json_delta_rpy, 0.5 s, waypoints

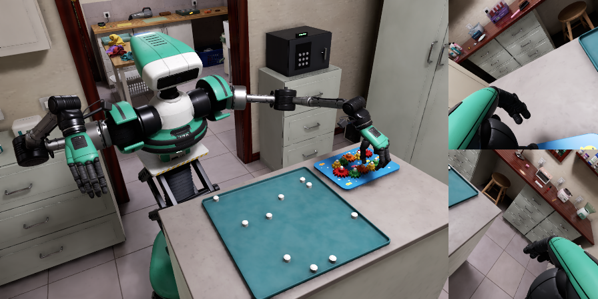R 359 -381 1148, 0 -1 -100, 100 -8 0, 96, tips 15 -12 123, 21 106 124, 4 106 125, -13 107 122, -28 104 102. L 653 482 970, 0 1 -100, -99 -13 0, 36, tips 15 -21 125, 24 -72 126, 6 -72 125, -10 -40 66, -21 -39 60. Base. Camera 1177 -467 1665, -72 45 -52, 57 82 -7

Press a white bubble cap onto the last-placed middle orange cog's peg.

{"right": {"position": {"x": 0.0, "y": 0.1, "z": 0.1}}, "left": {"position": {"x": 65.4, "y": -150.6, "z": -9.2}, "rotation": {"roll": -0.1, "pitch": -0.3, "yaw": -24.1}, "thumb": {"thumb_x": -0.1, "thumb_y": 0.0, "thumb_z": 0.0}, "index": {"index_x": 0.0, "index_y": -0.1, "index_z": 0.0}, "middle": {"middle_x": 0.0, "middle_y": -0.3, "middle_z": 0.0}, "ring": {"ring_x": 0.0, "ring_y": 0.0, "ring_z": 0.1}, "little": {"little_x": 0.8, "little_y": 0.0, "little_z": -0.5}}, "base": {"forward": 0.0, "left": -0.1, "turn_left": 0.0}}
